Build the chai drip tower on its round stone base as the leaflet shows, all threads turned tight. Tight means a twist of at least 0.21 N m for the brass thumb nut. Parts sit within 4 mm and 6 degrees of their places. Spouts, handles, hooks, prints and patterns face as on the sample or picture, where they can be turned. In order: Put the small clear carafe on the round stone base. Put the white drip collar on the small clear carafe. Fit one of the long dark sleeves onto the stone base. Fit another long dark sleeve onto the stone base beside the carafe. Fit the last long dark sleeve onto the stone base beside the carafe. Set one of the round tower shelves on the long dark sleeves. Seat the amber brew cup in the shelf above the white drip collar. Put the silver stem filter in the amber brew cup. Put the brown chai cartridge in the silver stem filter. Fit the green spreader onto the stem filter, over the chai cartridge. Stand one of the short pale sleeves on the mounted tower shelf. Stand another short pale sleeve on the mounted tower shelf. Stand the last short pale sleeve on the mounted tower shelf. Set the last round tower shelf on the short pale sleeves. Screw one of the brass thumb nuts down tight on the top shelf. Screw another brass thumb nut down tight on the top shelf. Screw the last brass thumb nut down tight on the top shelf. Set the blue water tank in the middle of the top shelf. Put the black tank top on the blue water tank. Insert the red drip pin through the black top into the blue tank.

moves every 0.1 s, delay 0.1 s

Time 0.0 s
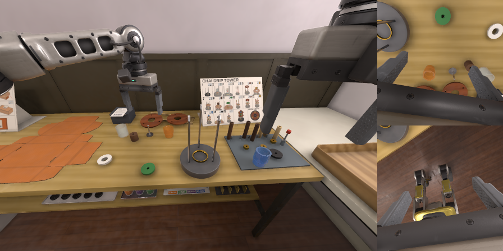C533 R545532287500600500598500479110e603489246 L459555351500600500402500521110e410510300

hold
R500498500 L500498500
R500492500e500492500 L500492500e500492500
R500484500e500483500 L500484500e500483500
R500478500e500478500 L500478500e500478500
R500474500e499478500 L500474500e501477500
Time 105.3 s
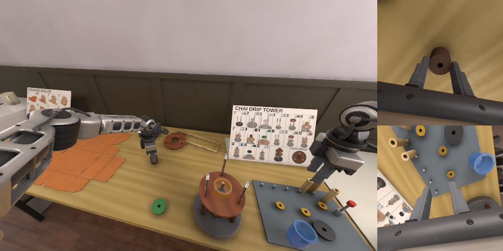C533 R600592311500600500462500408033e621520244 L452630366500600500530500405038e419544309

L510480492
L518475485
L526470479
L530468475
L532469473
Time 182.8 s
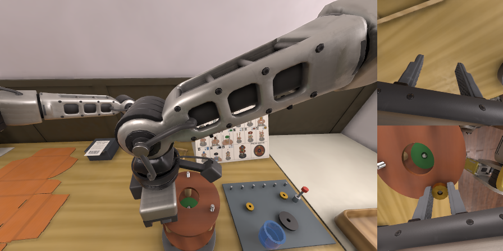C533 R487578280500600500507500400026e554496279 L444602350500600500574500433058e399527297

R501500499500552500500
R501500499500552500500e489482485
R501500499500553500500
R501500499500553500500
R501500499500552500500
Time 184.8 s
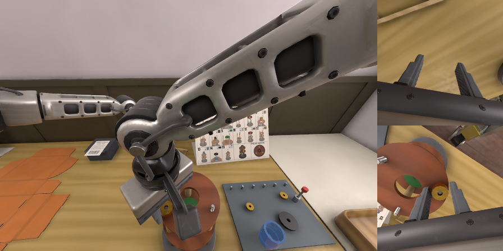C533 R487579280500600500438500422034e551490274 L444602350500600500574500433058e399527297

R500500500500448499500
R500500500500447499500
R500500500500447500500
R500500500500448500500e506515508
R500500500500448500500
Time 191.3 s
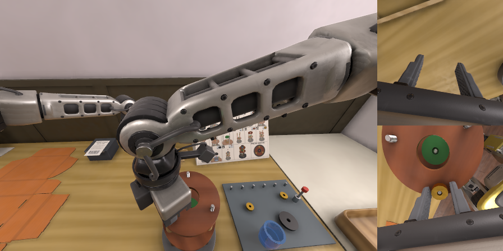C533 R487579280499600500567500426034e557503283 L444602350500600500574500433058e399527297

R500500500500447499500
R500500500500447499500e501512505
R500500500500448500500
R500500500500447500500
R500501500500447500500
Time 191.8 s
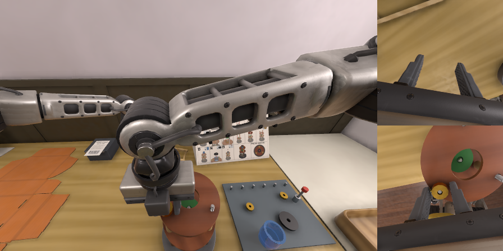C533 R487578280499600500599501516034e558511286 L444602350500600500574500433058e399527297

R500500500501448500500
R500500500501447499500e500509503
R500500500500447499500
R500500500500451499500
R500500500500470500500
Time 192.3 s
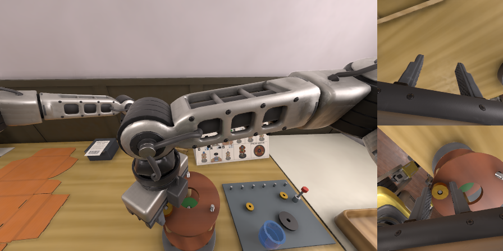C533 R487579280500600500539500592034e559518288 L444602350500600500574500433058e399527297

R499500500500489500500
R500500500
hold
hold
hold
R500500500500523500483e500493498
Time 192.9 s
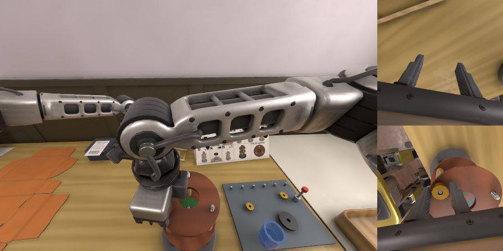C533 R487579280500600500512500599034e559520289 L444602350500600500574500433058e399527297

R500500500500545500500
R500500500500552501500
R500500500500553501500
R500500500500553500500e499487496
R500500500500553500500
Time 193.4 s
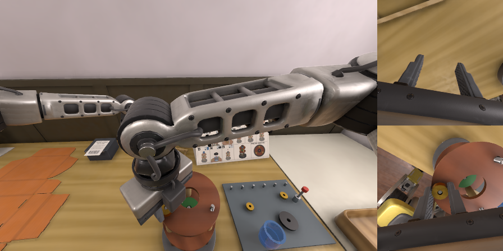C533 R487579280500600501576500565026e559515287 L444602350500600500574500433058e399527297

R500500500500553501500
R500500500500553501500e498486495
R500500500499553501500
R500500500500553501500
R500500500500553501500
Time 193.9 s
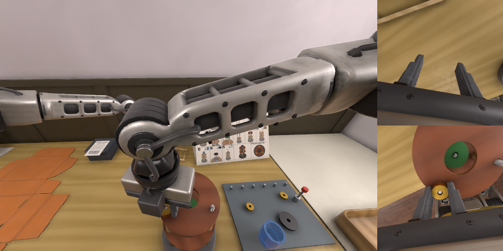C533 R487579280500600500596500471026e558508285 L444602350500600500574500433058e399527297

R500500500500552500500e496484492
R501500500500552500500
R501500500500553500500
R501500500500553500500
R501500499500553500500e493481489
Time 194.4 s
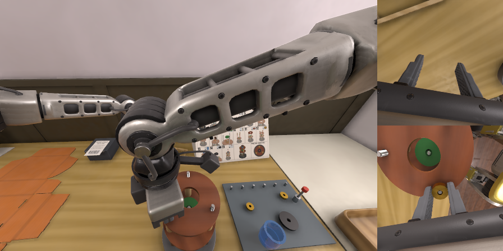C533 R487579280500600500527500404026e556500281 L444602350500600500574500433058e399527297

R501500499500553500500
R501500499500553500500
R501500499500552500500
R501500499500552500500e489482485
R501500499500553500500
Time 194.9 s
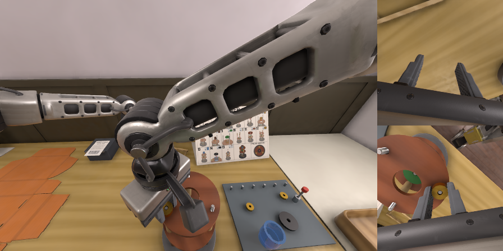C533 R487579280500600501433500426026e551491275 L444602350500600500574500433058e399527297

R501500499500553500500
R501500499499553501500
R501500499500549501500
R500500499500530500500
R500500499500510500500
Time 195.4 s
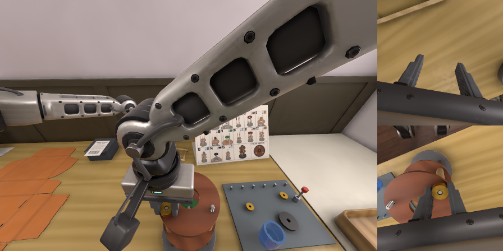C533 R487579280499600501401499515026e545482266 L444602350500600500574500433058e399527297

hold
hold
R500500499500478500510
R500500499500455500508
R500500499500447500500e513515516
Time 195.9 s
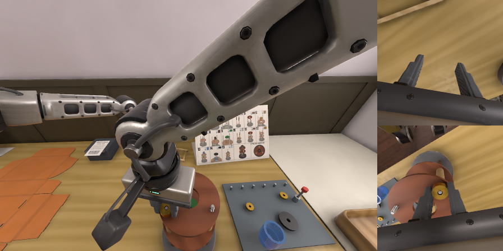C533 R487579281500600501401499511028e545482266 L444602350500600500574500433058e399527297

R500500500500447500500
R500500500500447499500
R500500501500447500500
R500500500500448500500
R500500500501448500500
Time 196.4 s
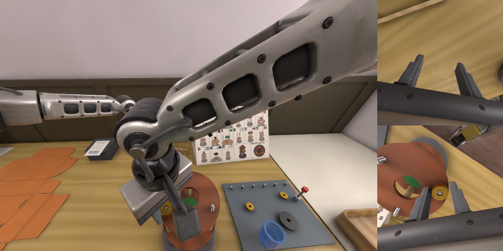C533 R487579280500600500438500422034e552492275 L444602350500600500574500433058e399527297

R500500500501447500500e506514510
R500500500500447500500
R500500500500448499500
R500500500500448499500
R499500500500447500500
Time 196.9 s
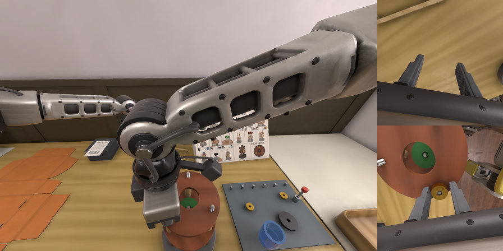C533 R487579280500600501532501405034e556501281 L444602350500600500574500433058e399527297

R500501500500447500500e504513506
R500501500500448500500
R500500500500448500500
R500499500500447500500
R500500500501447499500
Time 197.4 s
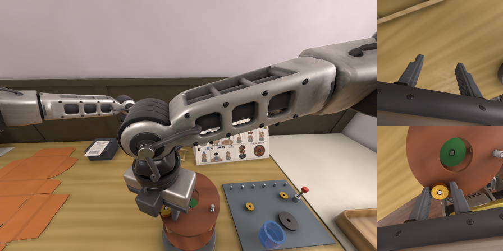C533 R487579280499600500597501476034e558509285 L444602350500600500574500433058e399527297

R500500500501447499500
R500500500500447500500e501509503
R500500500500448500500
R500500500500448499500
R500500500500447499500
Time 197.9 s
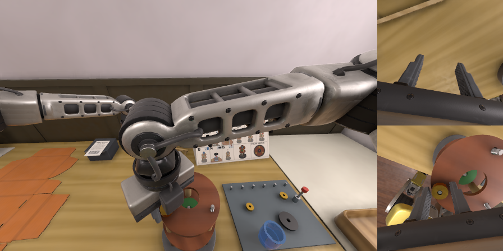C533 R487579280499600500572500569034e559516288 L444602350500600500574500433058e399527297

R500501500500451500500
R500500500501470500500
R500500500500489500500
R500500500500498500500
R500500500
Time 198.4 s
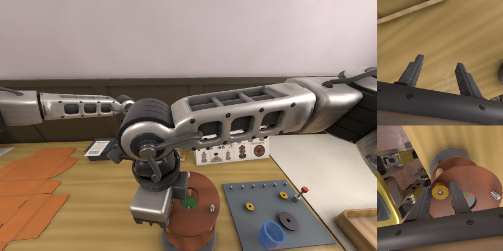C533 R487579280500600500513500599034e559520289 L444602350500600500574500433058e399527297

R500500500500504500483
R500500500500522500500
R500500500500542500500e499489497
R500500500500551500500
R500500500500553500500
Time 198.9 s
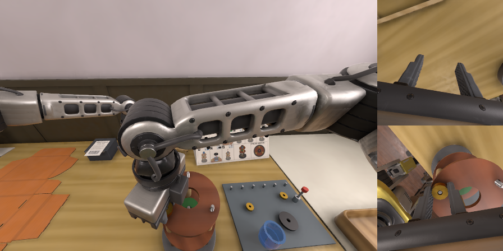C533 R487579280500600500544500590026e559518288 L444602350500600500574500433058e399527297

R500500500500553501500
R500500500500553501500e499487496
R500500500499553501500
R500500500499553501500
R500500500500553501500
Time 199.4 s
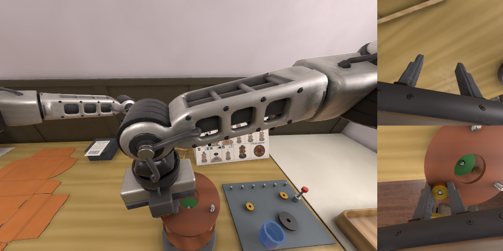C533 R487579280500600500599500511026e558511286 L444602350500600500574500433058e399527297

R500500500500553500500e497486494
R500500500500553500500
R500500500500553500500
R500500500500553501500e496483492
R500500500500552501500
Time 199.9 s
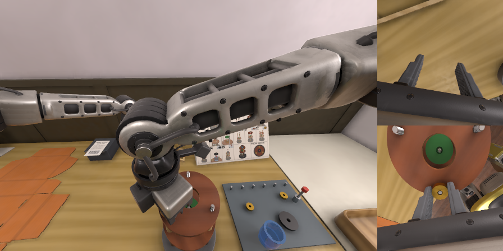C533 R487579280500600500562500422026e557504283 L444602350500600500574500433058e399527297

R501500500500552500500
R501500499500553500500
R501500499500553500500e492482488
R501500499500553500500
R501500499500553500500
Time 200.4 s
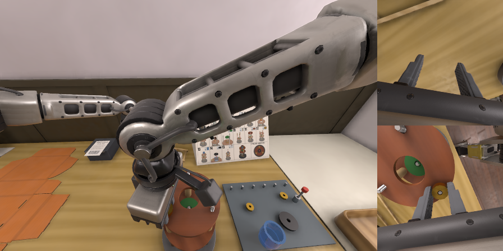C533 R487579280499600500467500405026e554495278 L444602350500600500574500433058e399527297

R501500499499552500500
R501500499499552500500e488483484
R501500499500553500500
R501500499500553500500
R500500499500549500500
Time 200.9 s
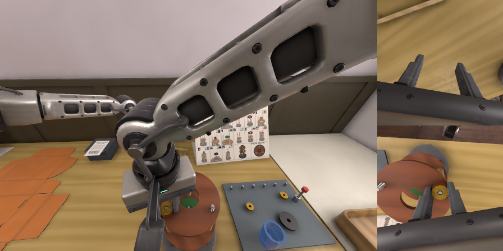C533 R487579280499600501403500477026e548486270 L444602350500600500574500433058e399527297

R500500499500530500500
R500500499500510500500
hold
hold
R500500499500478500510
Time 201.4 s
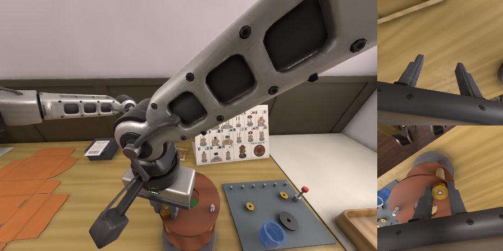C533 R487579280500600501403500524026e544482265 L444602350500600500574500433058e399527297

R500500499500455500508
R500500499500447500500
R500500500500447500500
R500500501500447500500
R500500501500447499500
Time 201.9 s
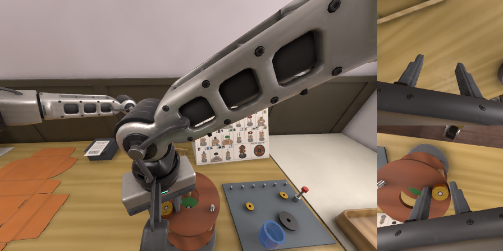C533 R487579280499600500412500453034e550488273 L444602350500600500574500433058e399527297

R500500500500448499500e508515512
R500500500500448500500
R500500500500447500500
R500501500500447500500
R500500500500448500500e505514508
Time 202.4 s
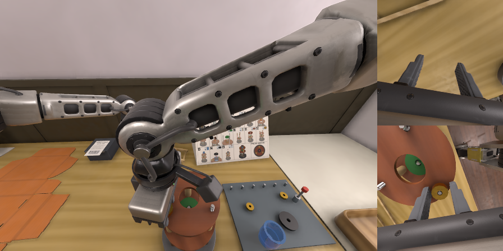C533 R487579280500600500493500400034e555498280 L444602350500600500574500433058e399527297

R500500500500448500500
R500500500501447500500
R500500500501447500500
R500500500500448499500
R500500500500448499500e501512505
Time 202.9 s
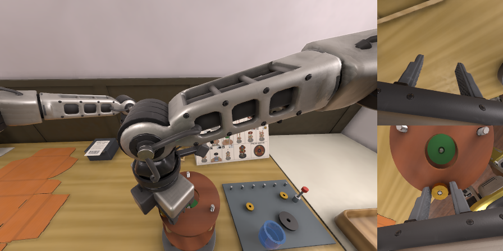C533 R487579280499600501580501441034e558507284 L444602350500600500574500433058e399527297

R500501500500447500500
R500500500500447500500
R500500500500447499500
R500500500500447499500e500509503
R500500500500448500500
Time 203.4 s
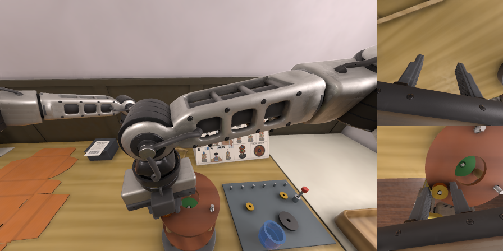C533 R487579280500600500593500536034e559514287 L444602350500600500574500433058e399527297

R500500500500448500500
R500500500501447500500
R499500500501451500500
R500500500500470500500
R500500500500489500500
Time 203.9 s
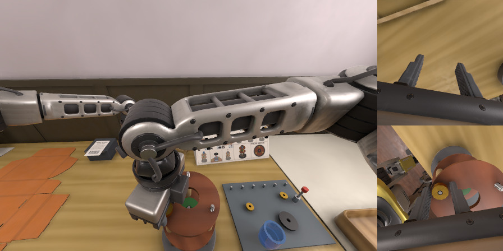C533 R487579280499600501522500597034e559520289 L444602350500600500574500433058e399527297

hold
hold
R500500500500522500483e499492498
R500500500500543500500
R500500499499549500500
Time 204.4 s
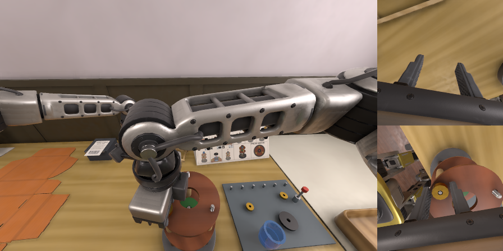C533 R487579280499600501525500597027e559519289 L444602350500600500574500433058e399527297

R500500500499549500500
R500500500500550500500
R500500500500550501500e499488496
R500500500500550501500
R500500500500550501500
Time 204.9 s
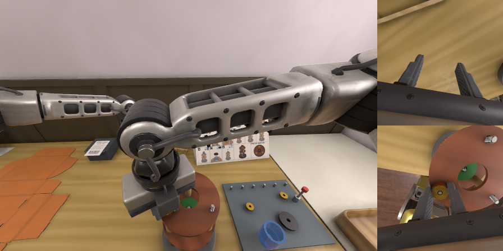C533 R487579280500600500593500536027e558514287 L444602350500600500574500433058e399527297

R500500500500550501500
R500500500500550501500e498487495
R500500500500550501500
R500500500500550501500
R500500500500550501500
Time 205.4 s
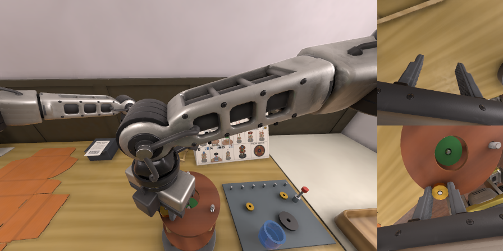C533 R487579280500600500584500445027e557507285 L444602350500600500574500433058e399527297

R500500500500550501500e497484492
R500500500500551500500
R500500499500551500500
R501500499500551500500
R501500499500547500500
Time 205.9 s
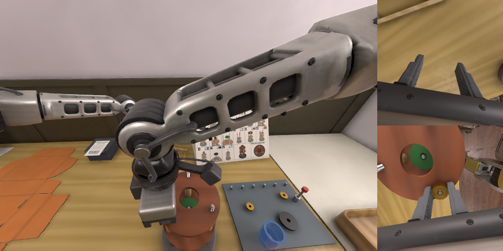C533 R487579280500600500504500400027e555499281 L444602350500600500574500433058e399527297

R500500499500530500500
R500500500500512500500
hold
hold
R500500499500518500500e497491494
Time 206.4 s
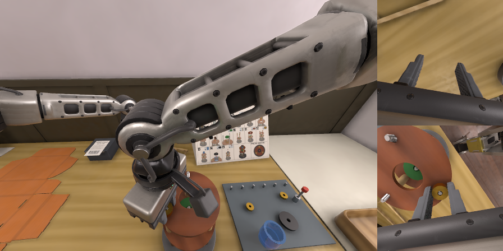C533 R487579280500600500460500408027e554496278 L444602350500600500574500433058e399527297

R500500499500534501500
R499500500500525501500
hold
hold
R500500500500520500500
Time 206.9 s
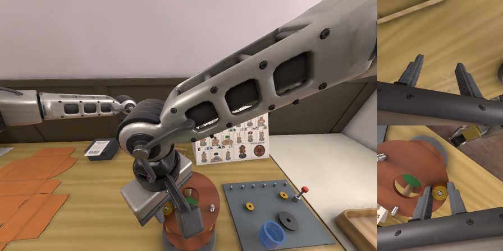C533 R487579280499600500433500426027e552492276 L444602350500600500574500433058e399527297

R500500500500535500500
R500500500500526500500
hold
hold
hold
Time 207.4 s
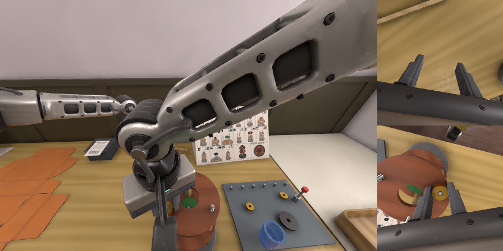C533 R487579280499600500412500452026e550489274 L444602350500600500574500433058e399527297

R500500500500500500510
R500500500500500500508
hold
hold
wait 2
R500494500
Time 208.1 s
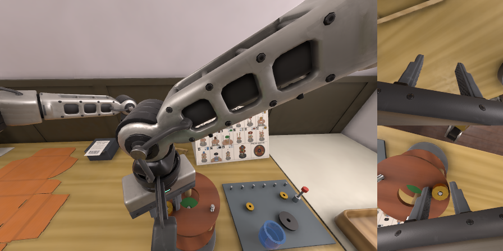C533 R487579280499600500412500452034e550489273 L444602350500600500574500433058e399527297

R501488500
R505484502500499500500
R511483504500496500500
R525486508500491500500
R538491513500487500500
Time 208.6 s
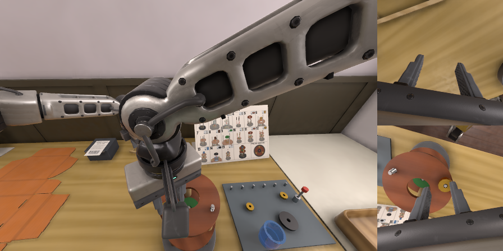C533 R493571282499600501416500446034e559488272 L444602350500600500574500433058e399527297

R547497516500485499500
R550502517500483499500e546509495
R551508517499483500500e546513494
R551512517499483500500
R550516517500483499500
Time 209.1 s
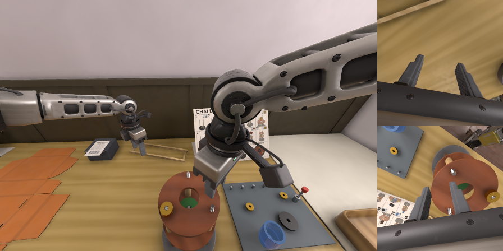C533 R517573291499600500434499425034e580492270 L444602350500600500574500433058e399527297

R548519516500484499503
R547521516500484499500
R547523516500484500500
R546525516500484500500e527520487
R546525516501484499500
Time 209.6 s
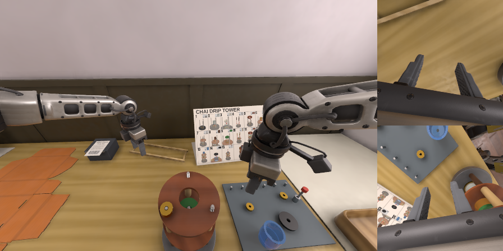C533 R544585300499600499460499409037e601505265 L444602350500600500574500433058e399527297

R544525515501485499500
R544526515500485500503
R543526515500485500500
R541525514500486499500
R538525513500487499500e512523493
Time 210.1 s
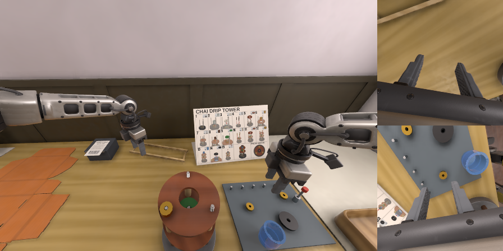C533 R571600309500600499490499401040e613518257 L444602350500600500574500433058e399527297

R536525513501488500500
R535525512501488500500
R533525511500489499500
R530525510500490499500
R527525509500490500500
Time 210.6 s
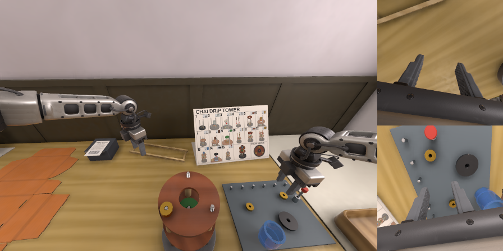C533 R588613315500600499509499400040e617527256 L444602350500600500574500433058e399527297

R523526508500492500500
R518525507501494500500
R511520504501496500500
R505514502
R501508500
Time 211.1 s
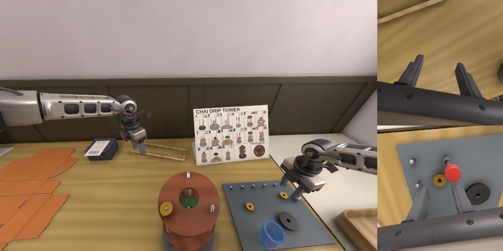C533 R598626318500600500521500402040e616535257 L444602350500600500574500433058e399527297

R500502500
hold
hold
R500505500
R500511501
R500517501
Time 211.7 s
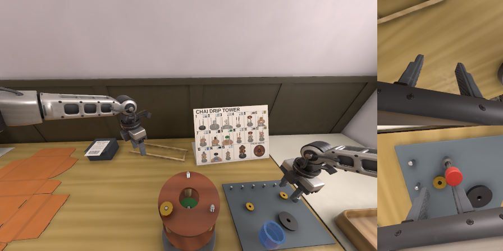C533 R598628318500600500521500402040e616536258 L444602350500600500574500433058e399527297

R499519500500499500500
R500516500
R500511500
hold
R500501500
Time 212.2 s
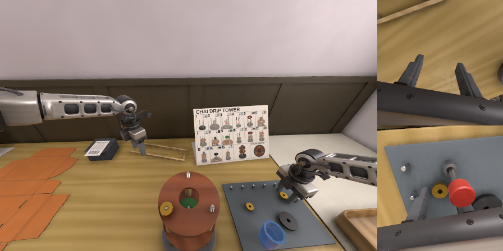C533 R598636318500600500522500402040e614541260 L444602350500600500574500433058e399527297

hold
R500500500500500500479
hold
hold
hold
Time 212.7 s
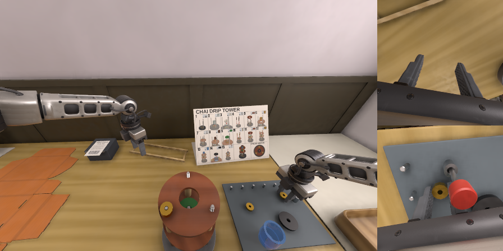C533 R598636318500600500522500402027e614541260 L444602350500600500574500433058e399527297

hold
R500500500500500500492
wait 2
R500495500
R499489500
R493483499500498500500e502487498
R486478498500494500500
R474473496499489500500
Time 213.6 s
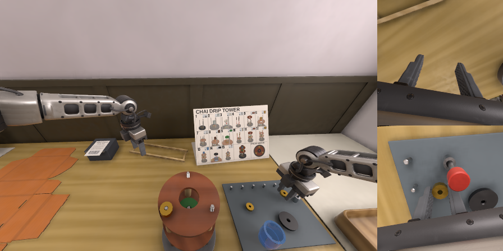C533 R596631318500600500524500403027e615538260 L444602350500600500574500433058e399527297

R465469495500486500500
R458468494500484500500
R456468493499482500500
R455468494499481500500
R455469494500482500500e487481512
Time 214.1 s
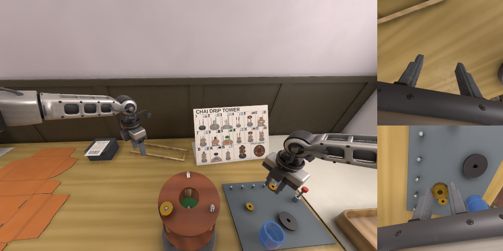C533 R575614315500600500552500415027e613529261 L444602350500600500574500433058e399527297

R454470493500482501500e485481513
R454470492500482501500
R454470493500482500500
R454470493499481500500
R454469493499481500500
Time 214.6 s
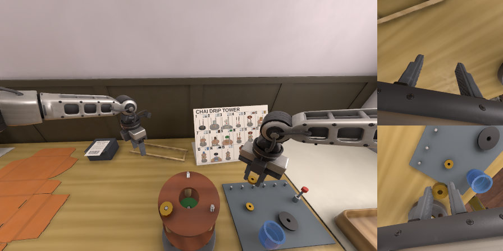C533 R549597311501600500578500438027e605520268 L444602350500600500574500433058e399527297

R455470493500482500500
R455471494500482501500e473483513
R456472494500482501500
R458472494500483500500
R460474494500484500500
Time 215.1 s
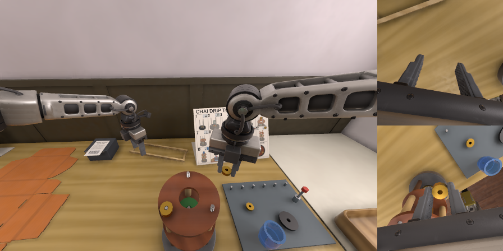C533 R525580307500600500595500469027e590511276 L444602350500600500574500433058e399527297

R461476494500485500500
R463479495500485500500
R466481495500486501500
R469484495500488501500
R477491496500491500500e480495503
